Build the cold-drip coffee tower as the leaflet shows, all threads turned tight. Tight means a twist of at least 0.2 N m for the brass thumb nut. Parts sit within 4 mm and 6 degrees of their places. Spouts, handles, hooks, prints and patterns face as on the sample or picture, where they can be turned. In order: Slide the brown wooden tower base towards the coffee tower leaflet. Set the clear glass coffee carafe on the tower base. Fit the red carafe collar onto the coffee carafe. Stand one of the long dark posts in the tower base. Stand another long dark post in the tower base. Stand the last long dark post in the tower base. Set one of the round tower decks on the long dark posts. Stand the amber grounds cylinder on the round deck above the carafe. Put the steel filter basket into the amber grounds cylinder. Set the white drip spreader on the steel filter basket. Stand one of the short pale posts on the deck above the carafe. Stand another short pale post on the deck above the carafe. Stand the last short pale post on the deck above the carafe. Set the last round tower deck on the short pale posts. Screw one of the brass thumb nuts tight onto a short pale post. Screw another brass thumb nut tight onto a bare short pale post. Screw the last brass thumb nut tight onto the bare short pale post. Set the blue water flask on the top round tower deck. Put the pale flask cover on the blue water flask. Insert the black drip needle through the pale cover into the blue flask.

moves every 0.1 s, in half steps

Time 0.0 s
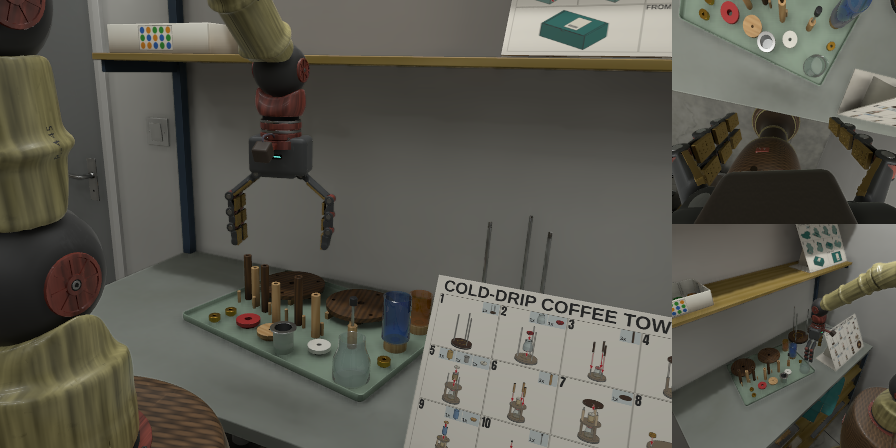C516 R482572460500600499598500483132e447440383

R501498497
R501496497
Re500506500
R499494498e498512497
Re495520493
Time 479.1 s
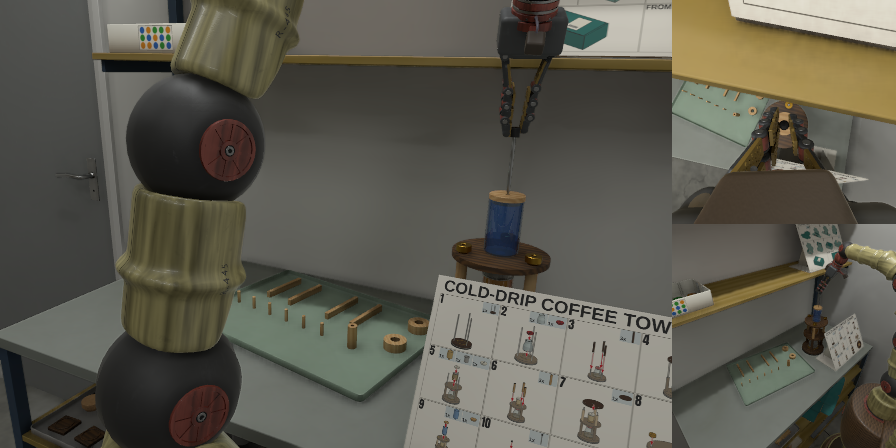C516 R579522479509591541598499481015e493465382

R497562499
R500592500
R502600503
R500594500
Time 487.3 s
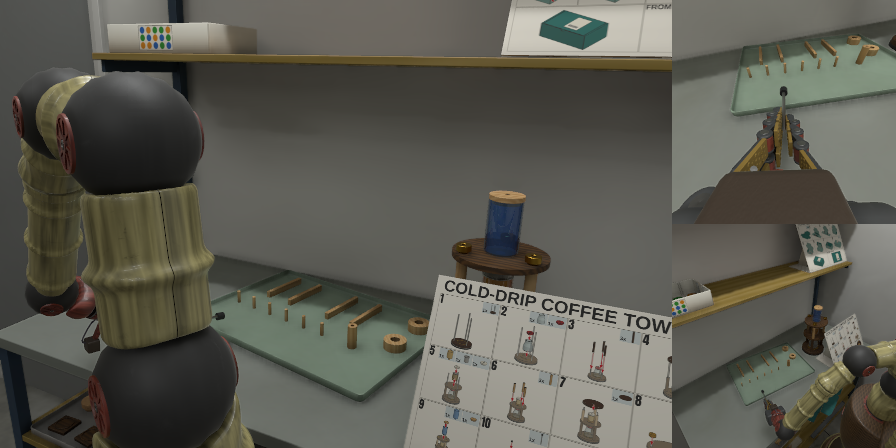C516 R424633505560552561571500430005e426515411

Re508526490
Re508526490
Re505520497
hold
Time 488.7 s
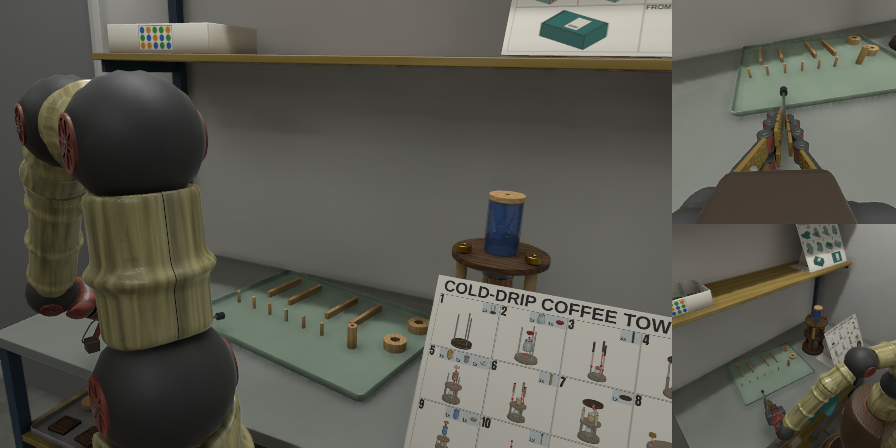C516 R424633505560552561571500430005e427517409

R503522498
R501518497
R501514497
R501508497
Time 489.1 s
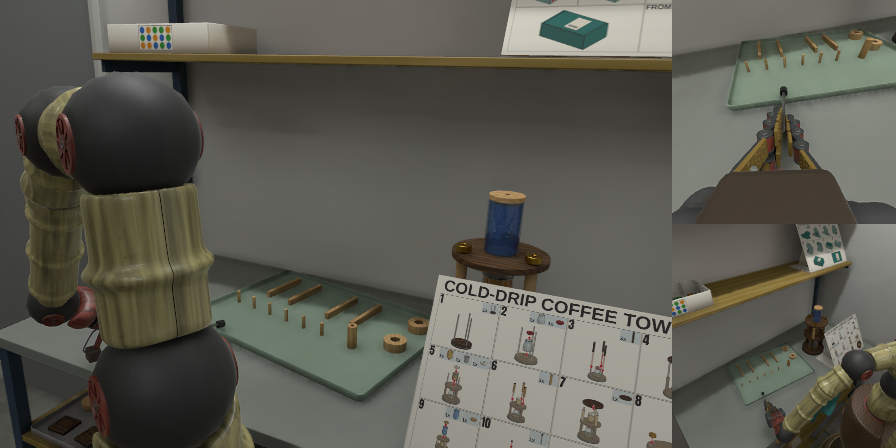C516 R424638505560552561571500430005e426520411

Re489506512
R503500498
hold
hold
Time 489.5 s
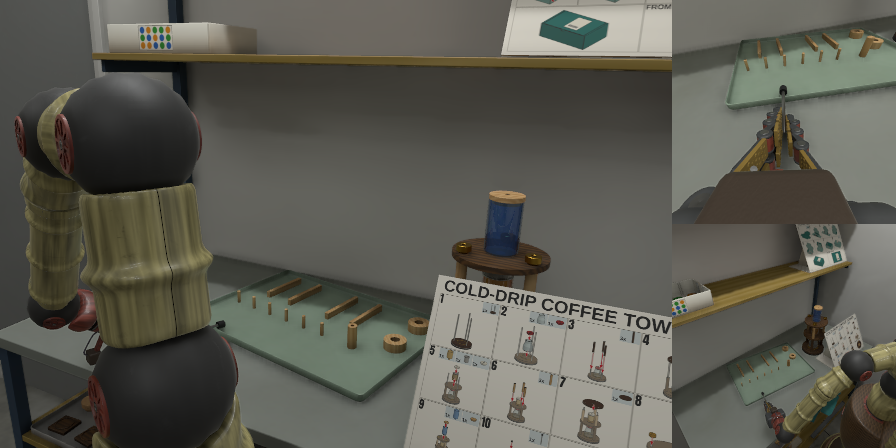C516 R424639505560552561571500430005e425521411

R501496497500500500510
hold
hold
R502496499
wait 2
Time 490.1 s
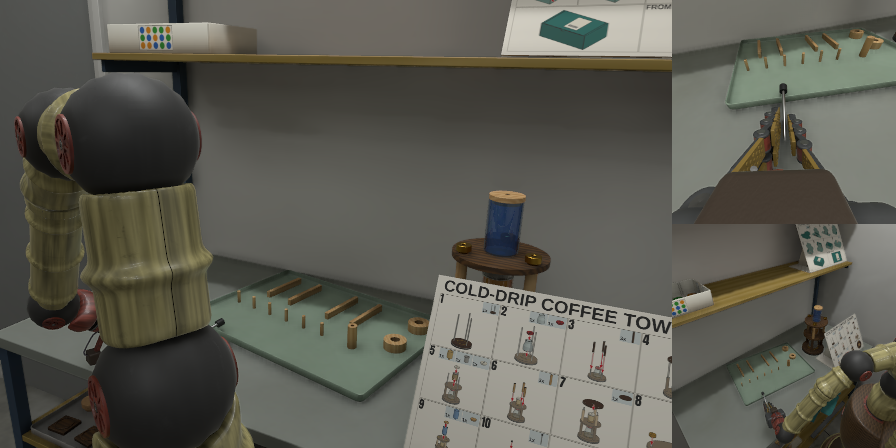C516 R424639505560552561571500430015e425521411

hold
hold
hold
hold
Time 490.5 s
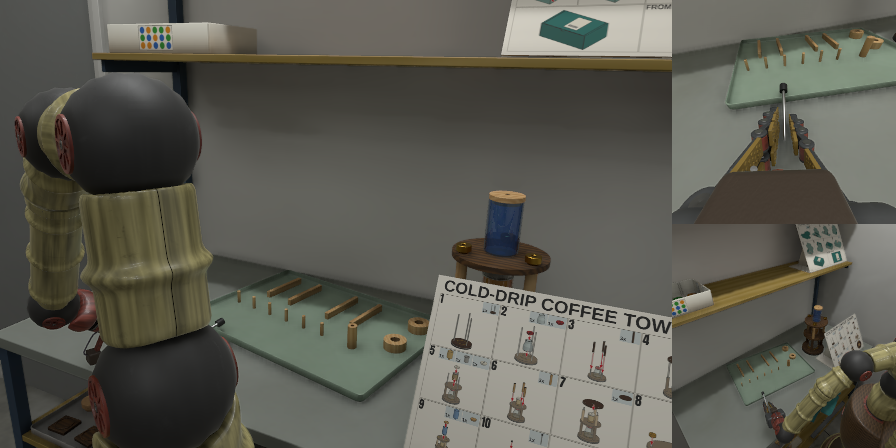C516 R424639505560552561571500430016e425521411

R501480497500500500516
R502464496498500501500
R503448498493500507500
R508444497487502513500
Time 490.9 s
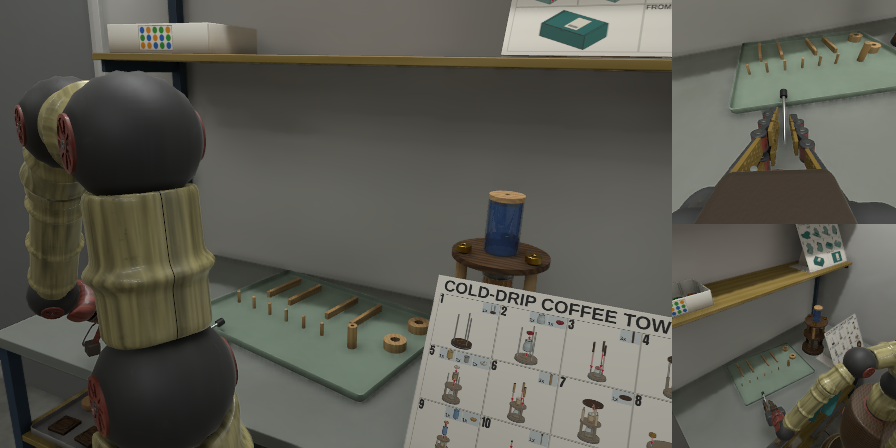C516 R424633505559554560571500430019e427516409

R514452503480502521500
R521472505474500525500
R523488513472500529500
R523496516470500530500
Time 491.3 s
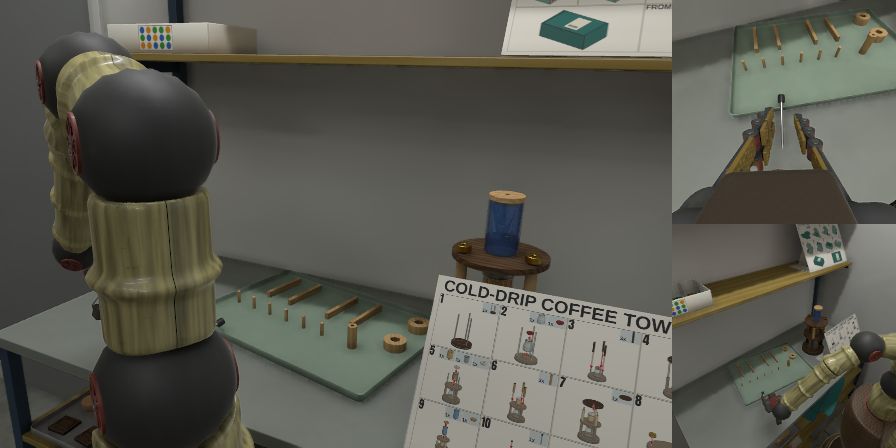C516 R428627507549572549571500430032e436504408

R521496517470500530500
R520496518472500529500
R519494521472500529500
R521494520472500529500
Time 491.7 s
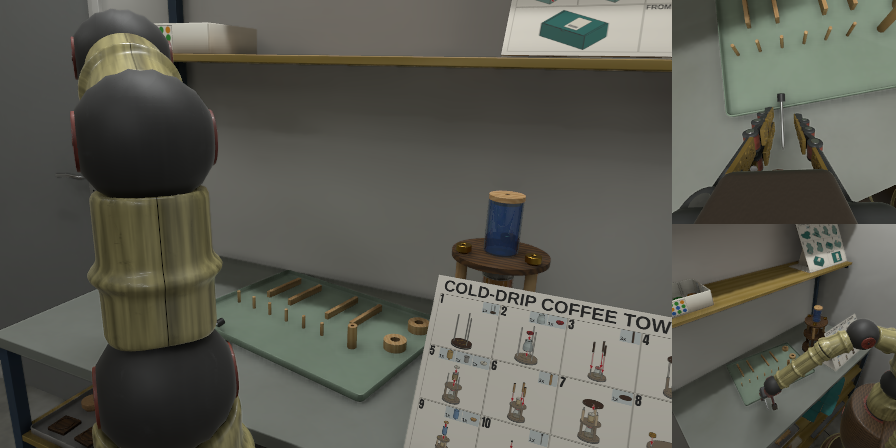C516 R432627511532589531571500429032e443498414

R519492521472500529500
R518492519472500529500
R518492519472500529500
R518492519472500529500
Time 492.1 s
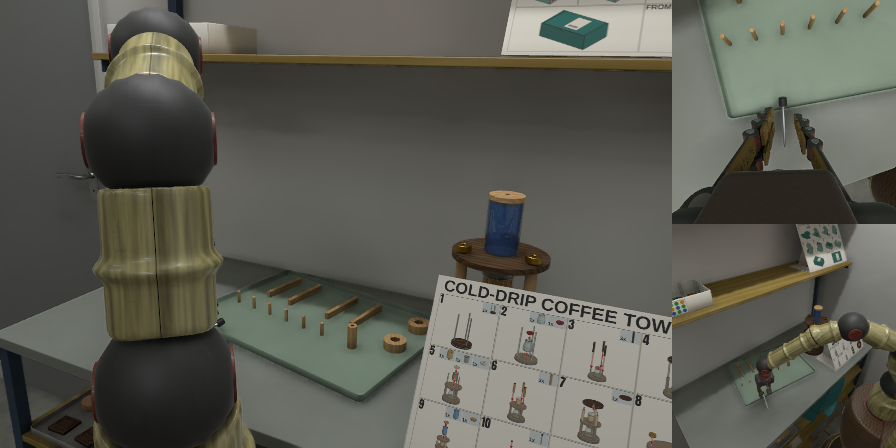C516 R436626516512599512571500429032e450498423

R518492519473500531500
R518490519471500532500
R519490516470498530500
R519490516472498529500
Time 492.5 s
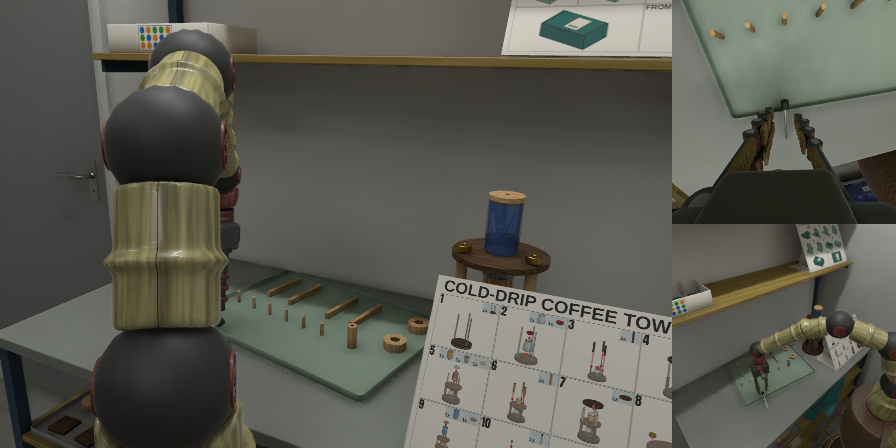C516 R439625520491599491571500429032e458503435

R520494515472500529500
R522496514472500529500
R518510509473500528500
R514520503475500524500
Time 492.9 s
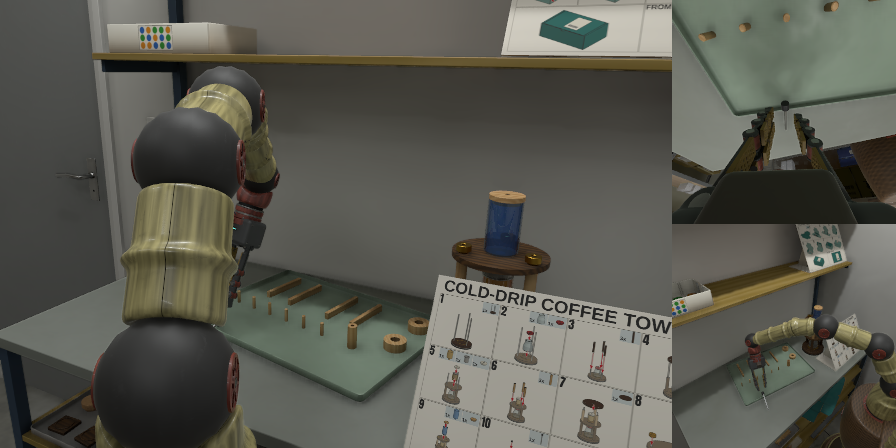C516 R443625524471591471571500429032e466515448

R508524497482500517500
R502520496491500508500
hold
R501502494
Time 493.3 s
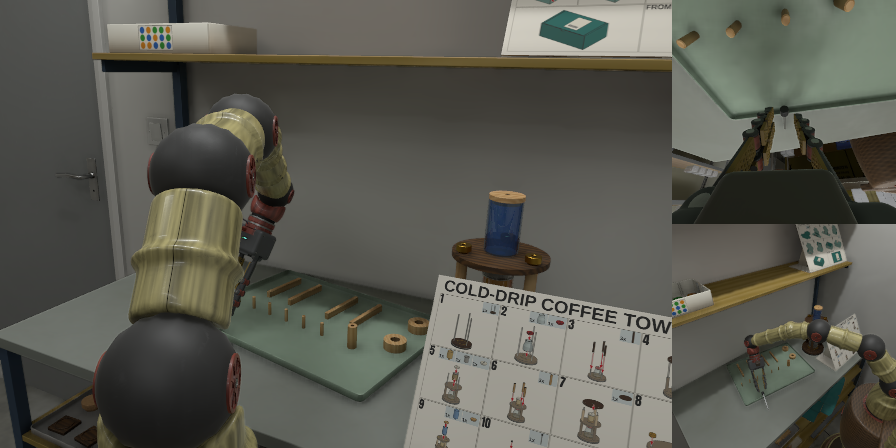C516 R444630524464586464571500429032e468523453

hold
hold
R502496499
hold
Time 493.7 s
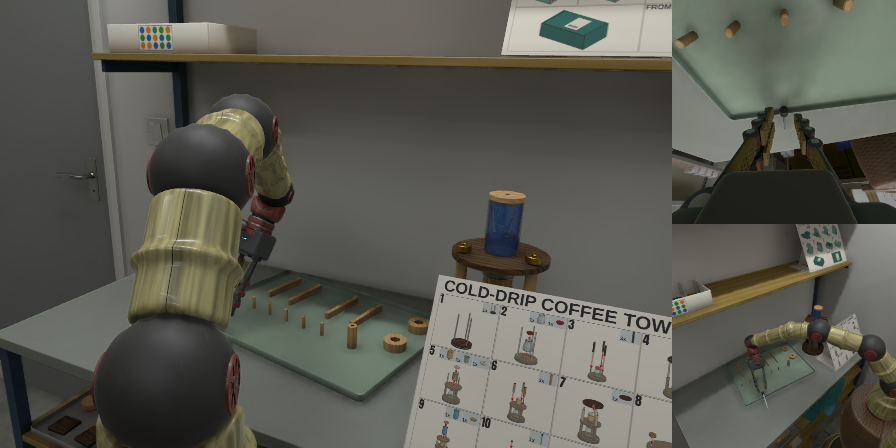C516 R444630524464586464571500429032e468523453

hold
hold
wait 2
R502508496
R501518494
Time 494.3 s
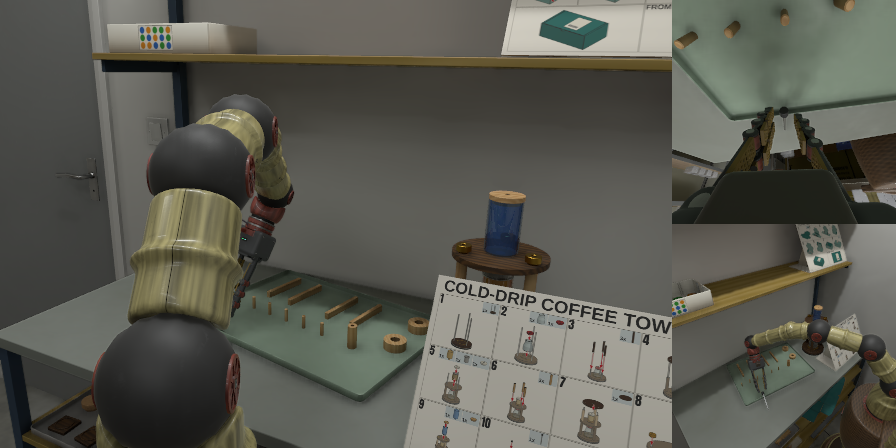C516 R444631524464586464571500429032e468523453

R501524494
R501522497
R503520498
R503514498
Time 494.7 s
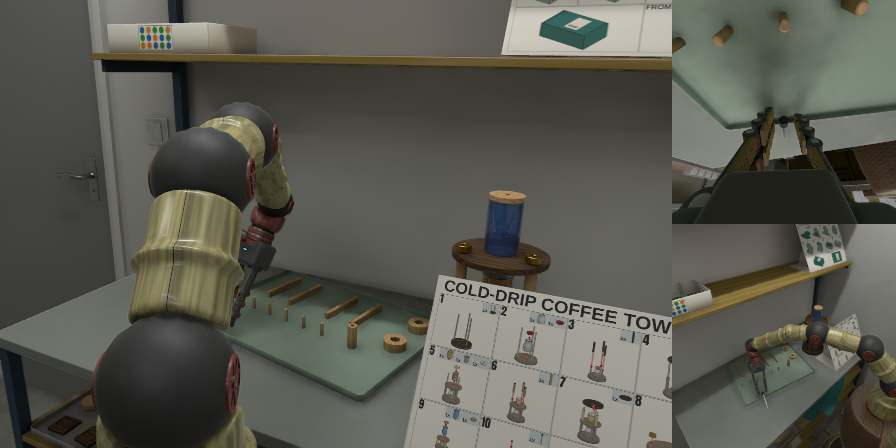C516 R444637524464586464571500429032e468526455

hold
R501498497
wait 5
R501496497500500500476
hold
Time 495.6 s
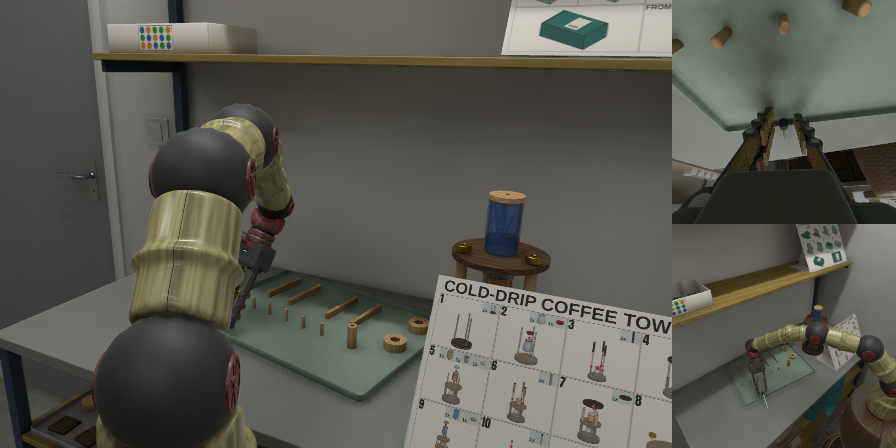C516 R444637524464586464571500429032e468527455

hold
hold
hold
hold
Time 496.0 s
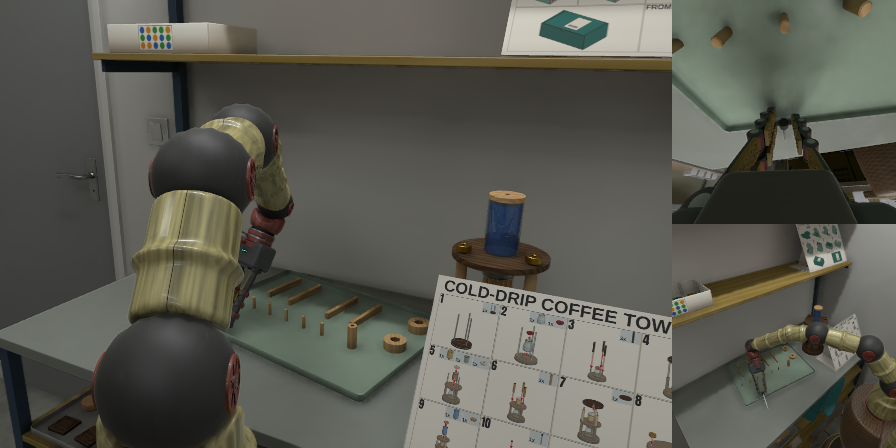C516 R444637524464586464571500429021e468527455

hold
hold
hold
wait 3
R503484498
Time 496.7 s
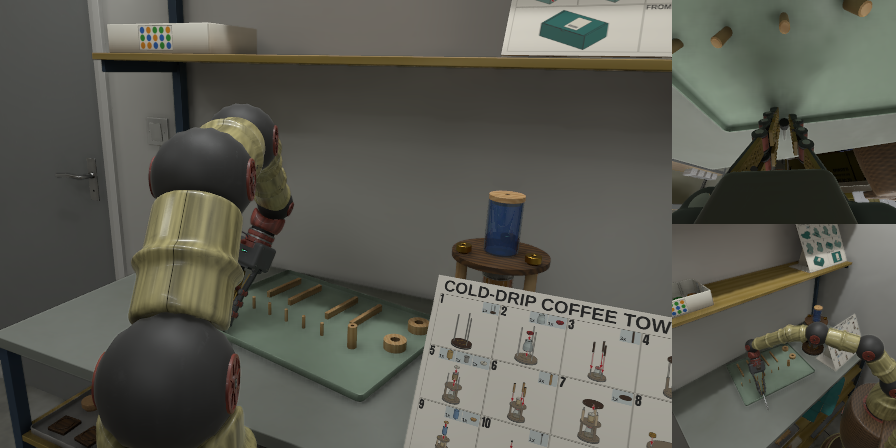C516 R444637524464586464571500429015e468527455

R503468498
R502450496
R507440493
R521424485503498498500
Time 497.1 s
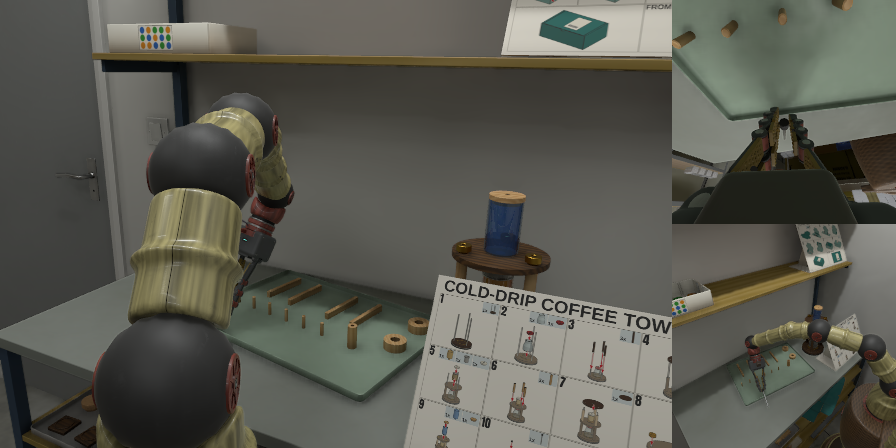C516 R444629523464586464571500429015e468522452

R540410477507496493500
R557404466511494488500
R566410462516494484500
R574418459519492482500
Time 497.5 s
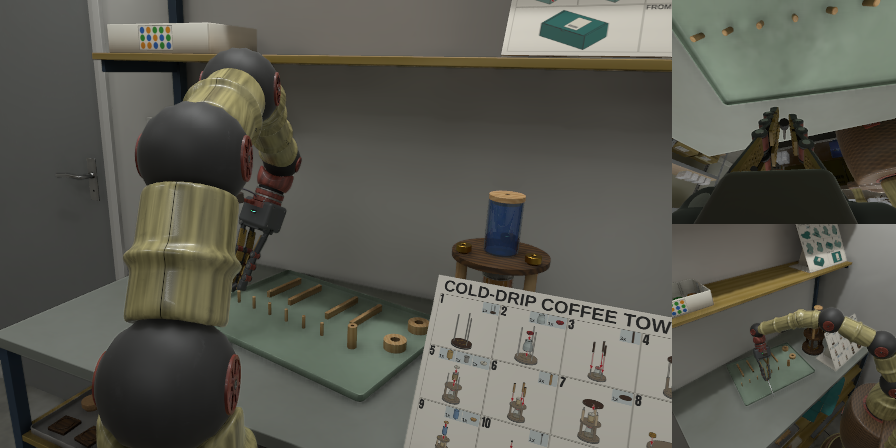C516 R454611518472591471573501431015e471505440

R579422460518492480500
R582424461518490480500
R582428461518490480500
R584428460520490479500
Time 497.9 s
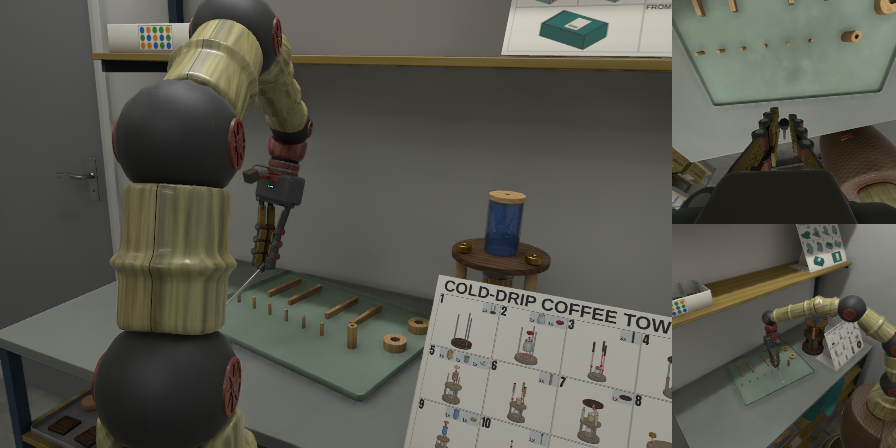C516 R471596510485597483577500436015e473490423

R584426460521492481500
R583424462521492481500
R583422465521492481500
R582420468521490481500
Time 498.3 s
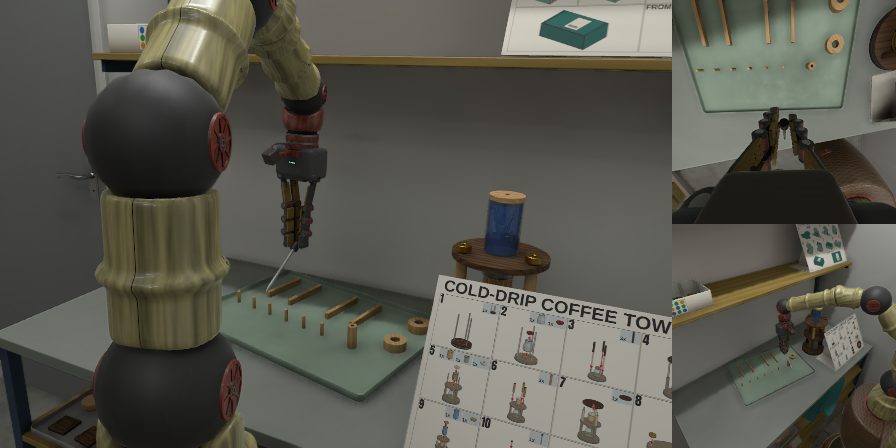C516 R488581503499600498581500441015e474479404

R581418469522490483500
R582418471520492484500
R580416472520492484500
R580418475520492484500
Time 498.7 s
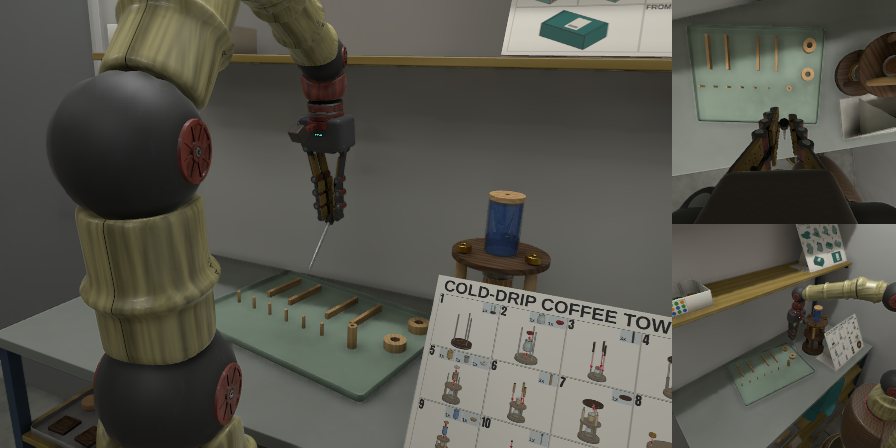C516 R504564498509599514584500446015e474472387

R580416475523492484500
R580418475523492484500
R581418476521490485500
R582420478521492485500
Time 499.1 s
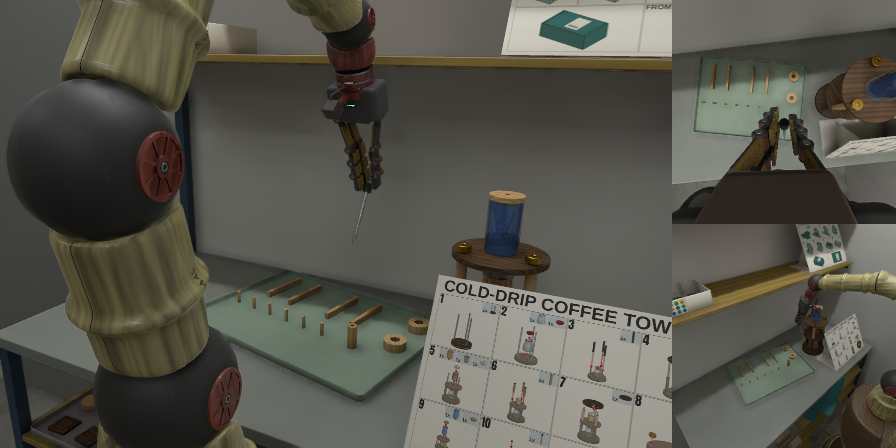C516 R521548493518594531588499452015e472469373

R585422478523492487500
R587426474523492487500
R588428473523492487500
R591434474523492487500
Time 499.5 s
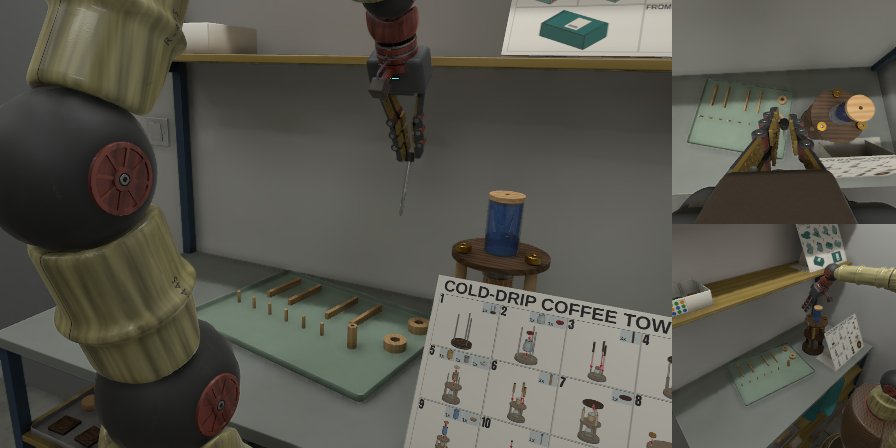C516 R539533489523586547590499457015e470467365

R594440474523492487500
R598446474524492489500
R600450473524492489500
R597460472518494490500
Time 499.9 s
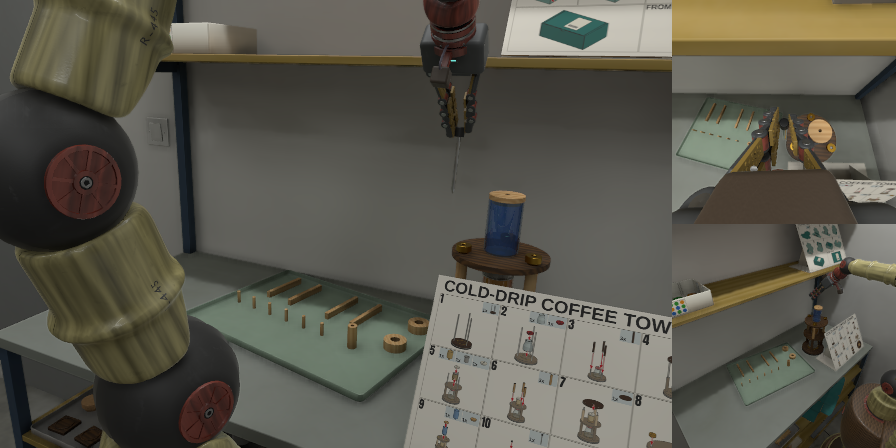C516 R559521484525575562593499463015e470468363

R591468474513496491500
R576478477508498494500
R560488481505500497500
R537496487
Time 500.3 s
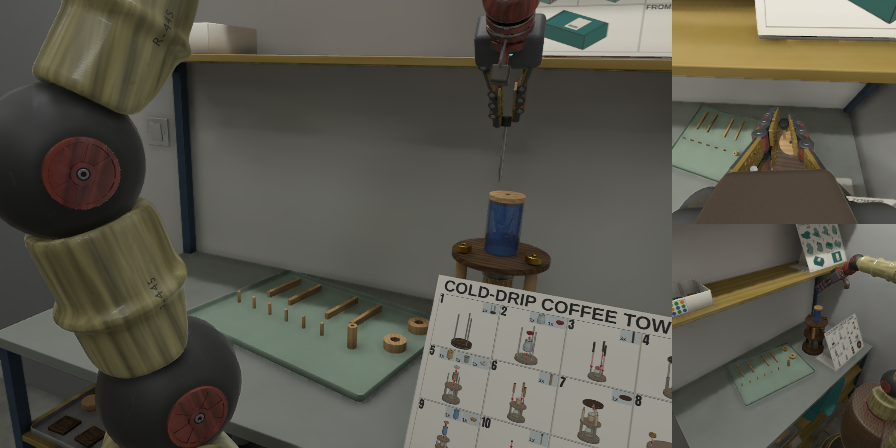C516 R576517479526570567594499465015e476468367

R519502492
Re509510506
R498498497
hold
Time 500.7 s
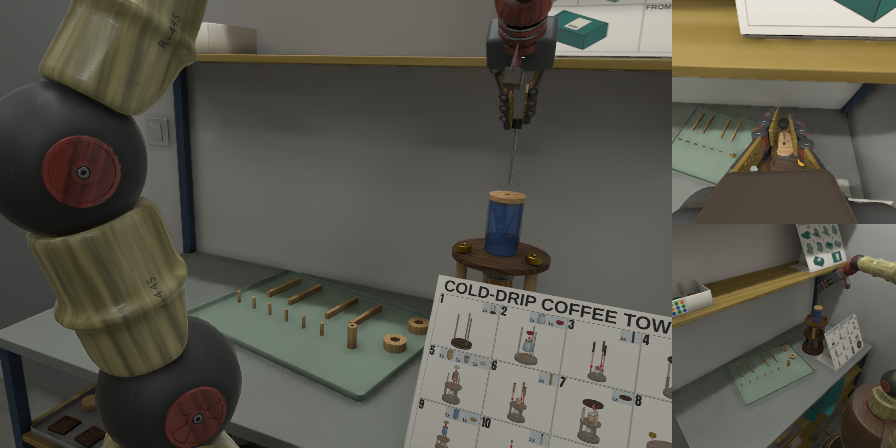C516 R579518478527569567594498465015e477469367

hold
hold
hold
R496498498
R493498497
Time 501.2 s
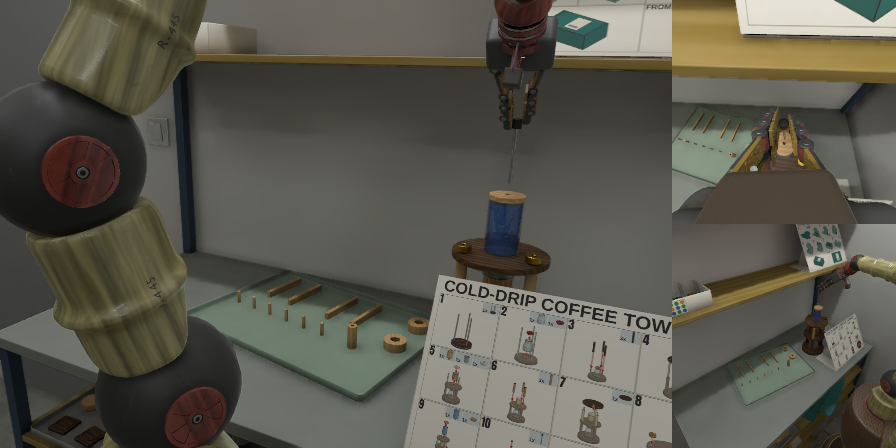C516 R579518478527569567594498465015e477469367

hold
hold
hold
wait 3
R497500495
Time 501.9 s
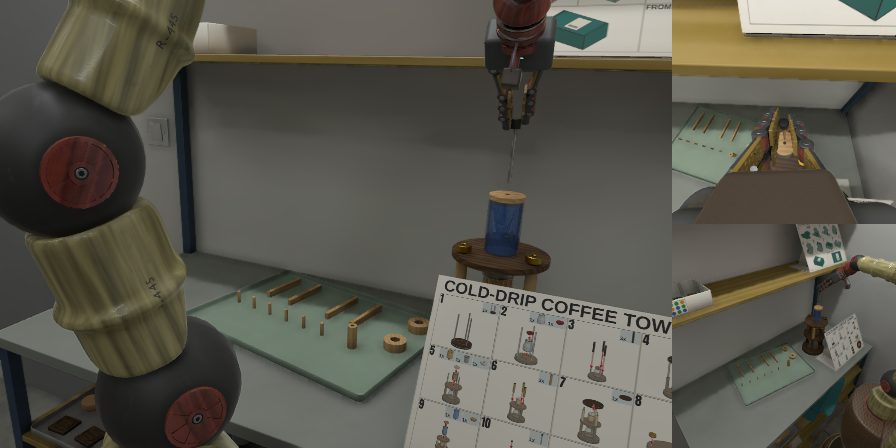C516 R579518478527569567594498465015e477469367

R497504492
R497506492
R497506492
R497508495
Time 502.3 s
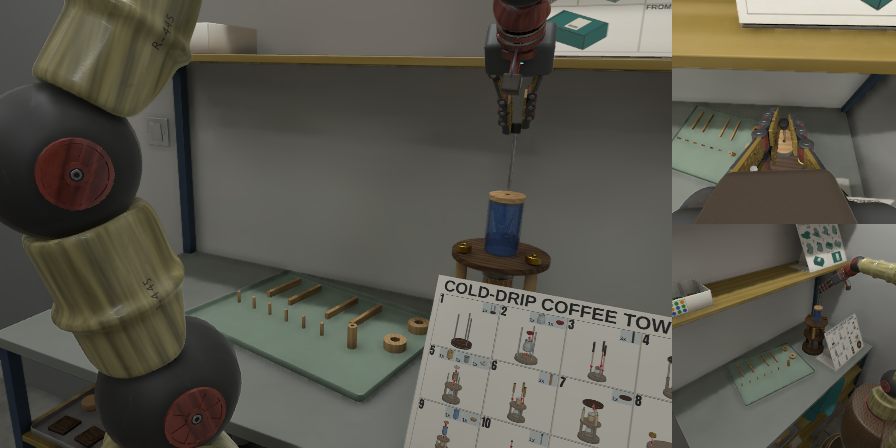C516 R578520477527569567594498465015e476469367

R498510497
R496510498
R496508498
hold
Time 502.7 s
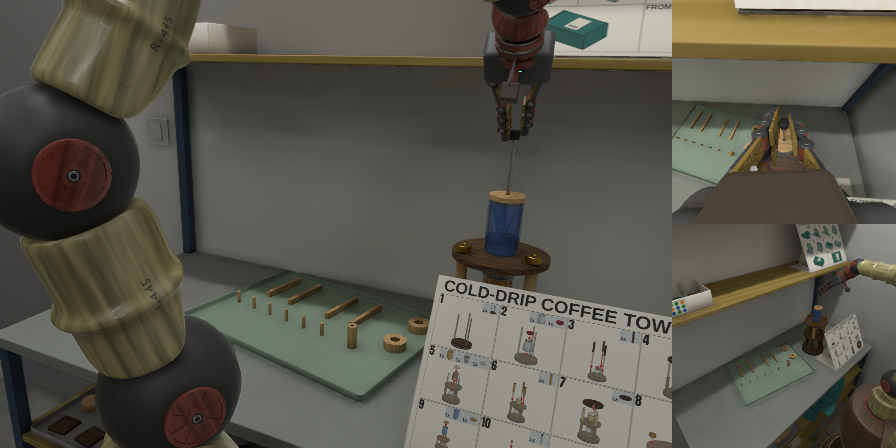C516 R578523477527569567594498465015e476470367

hold
hold
R499512498
R499530498
R498552501
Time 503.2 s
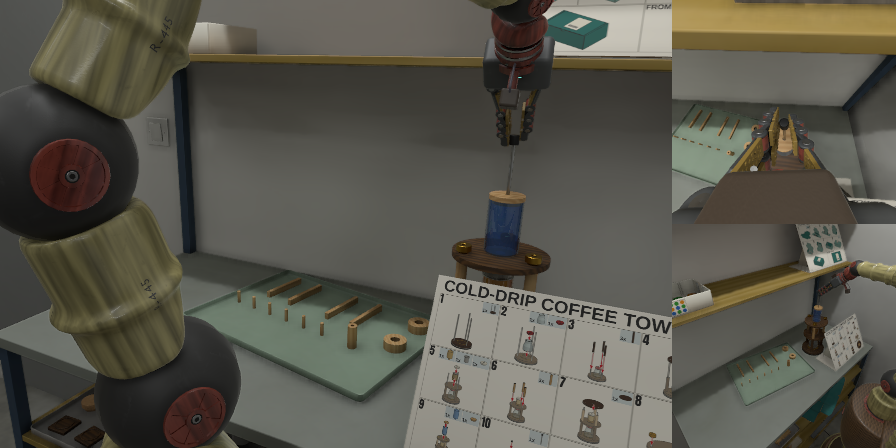C516 R578526477526569567594498465015e476470367

R500562500
R498568501
R499562498
R499546498
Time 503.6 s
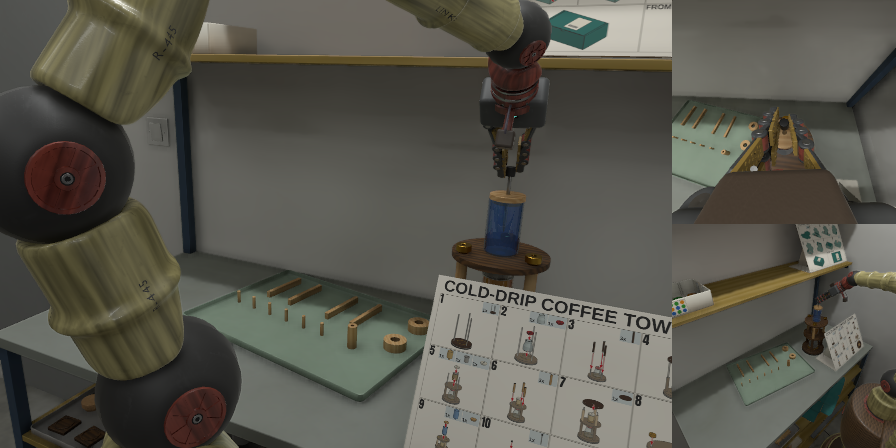C516 R578540478526569567594498465015e478472368

R498530497
R496518498
R496512498
hold
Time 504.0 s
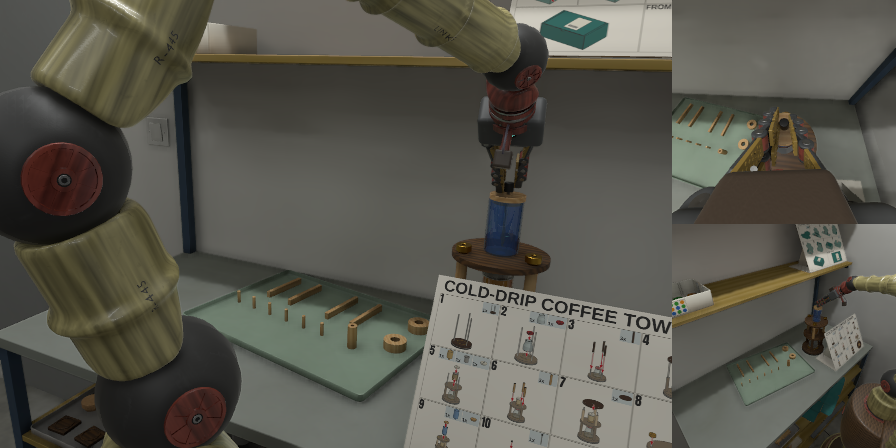C516 R578546478527569567594498465015e479473369

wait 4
R499498498500500500512
hold
hold
hold
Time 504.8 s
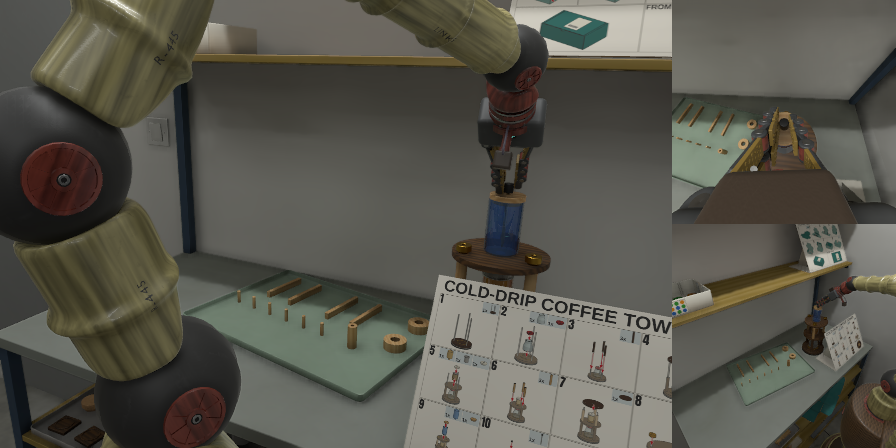C516 R578546478526569567594498465017e479473369

hold
hold
hold
hold
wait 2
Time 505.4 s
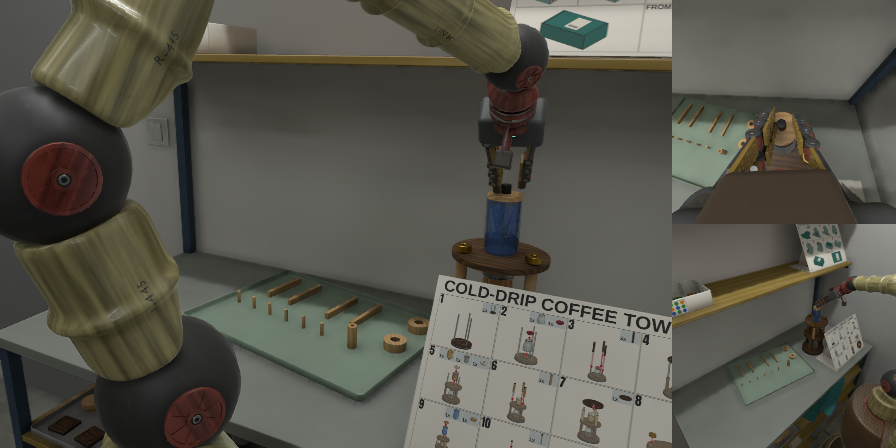C516 R579546478526569567594498465027e479473369

hold
hold
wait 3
R497484499
R496470498
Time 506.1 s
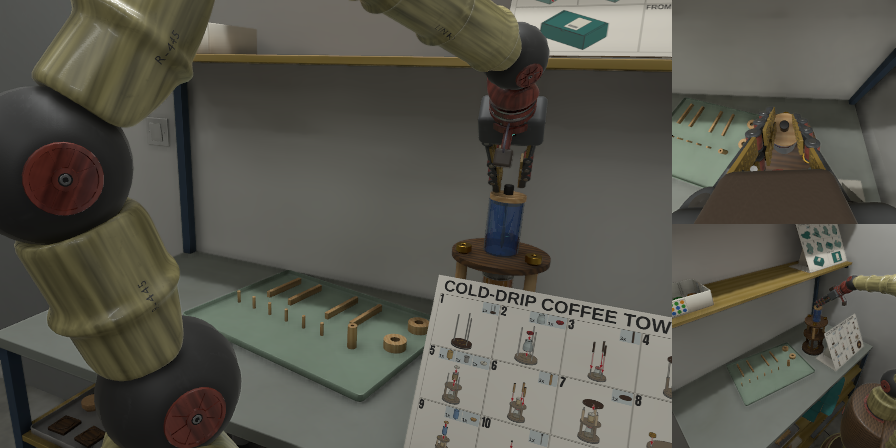C516 R579544478526569567594498465027e479473369

R497460495
R493462486
R483466465
R473472439500502500500
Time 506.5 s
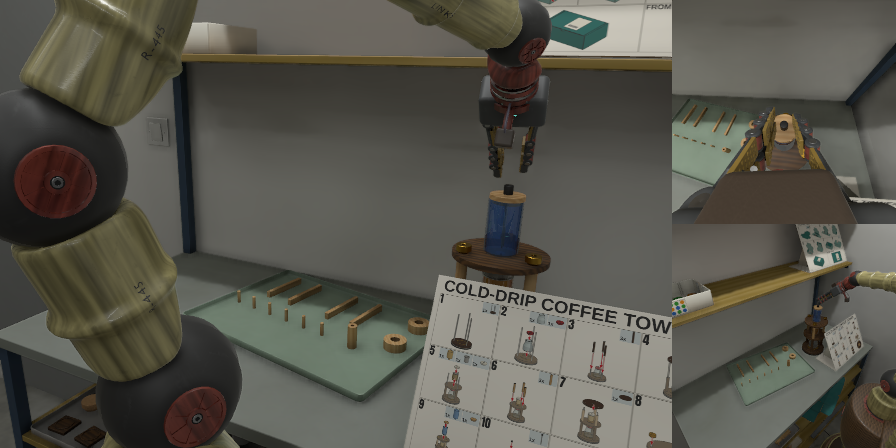C516 R577537473527569567594498465027e475472366

R458482415501504502500
R451486400501504502500
R496496498500500500500
hold
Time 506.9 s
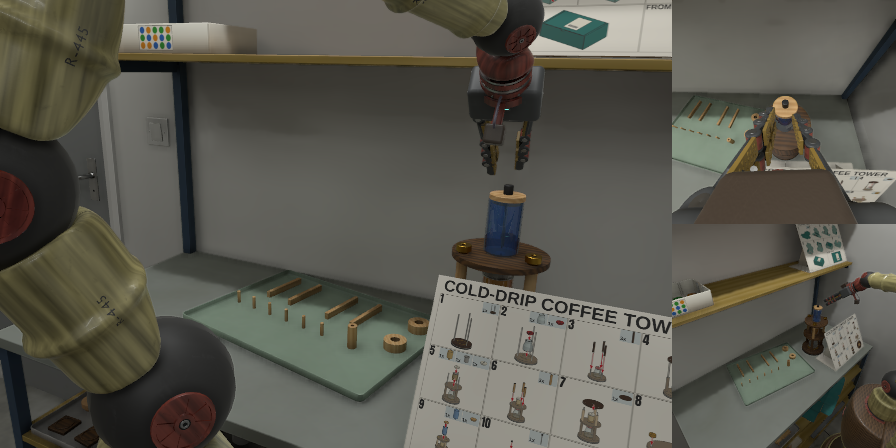C516 R572534464528568568593498463027e465471359

hold
hold
hold
R493492493
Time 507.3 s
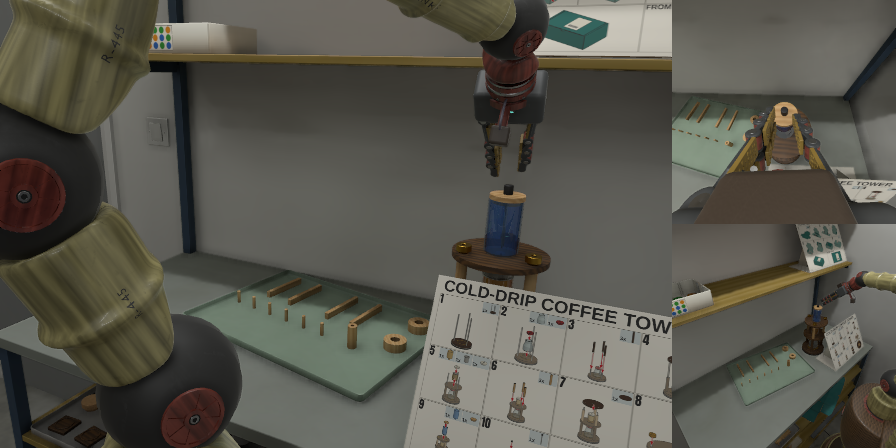C516 R574536466527569567593499464027e469471361

R484498501
R474502511498504501500
R449510518493512505500
R430516521487522506500
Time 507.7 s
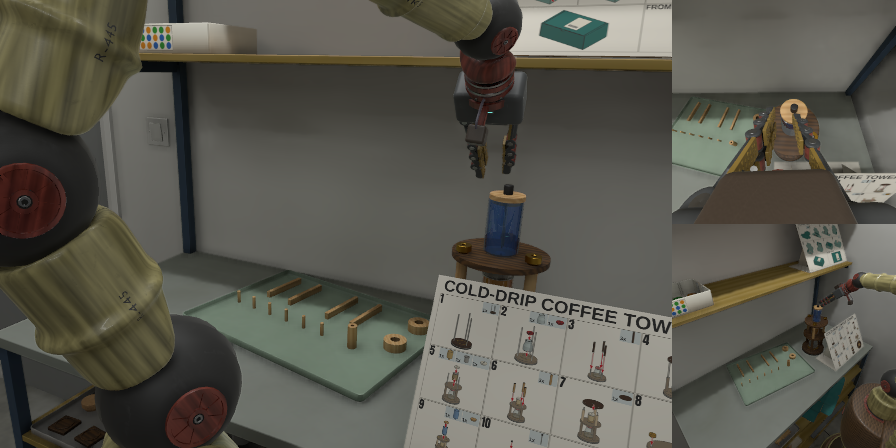C516 R566538469530572563591499458027e467471359

R419526527484528509500
R419534531485530510500
R422544532486532512500
R425544532485532513500
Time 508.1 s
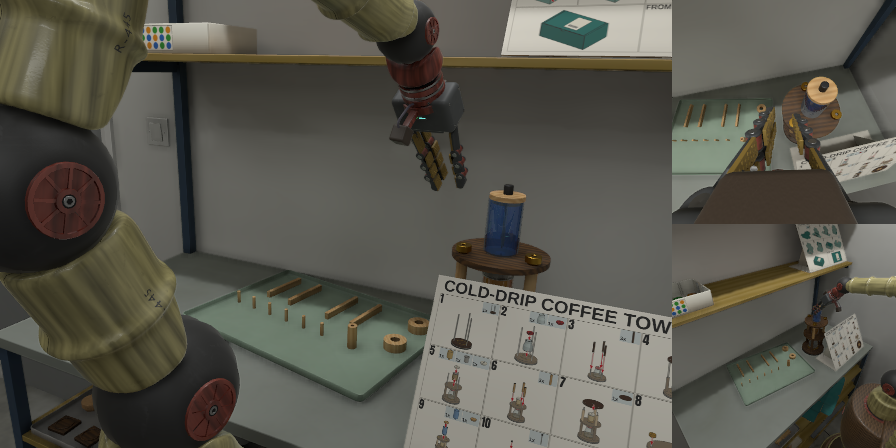C516 R549546476537580547580499440027e465468358

R424544530486532515500
R425542532487532516500
R425544529490532517500
R429538527491528516500
